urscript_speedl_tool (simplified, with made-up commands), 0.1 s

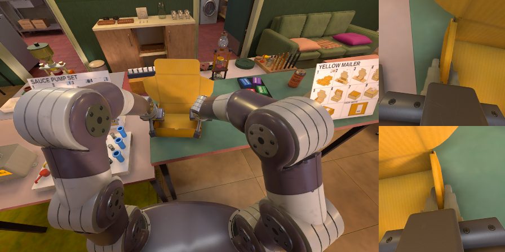R 47 493 474, 3 82 58, 100 0 -5, 12. L -160 507 481, 2 86 52, 100 -1 -4, 12. Base. Head 0 49. Camera 529, -1 76 65, 100 1 0

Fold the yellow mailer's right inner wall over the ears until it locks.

right: speedl(in_tool([0.000, 0.000, 0.000, 0.00, 0.00, 0.00]), a=5)
right: rq_move(255)
left: speedl(in_tool([0.000, 0.000, 0.000, 0.00, 0.00, 0.00]), a=5)
left: rq_move(247)
set_base([0.000, 0.000, 0.00])
set_head([0.00, 0.00])
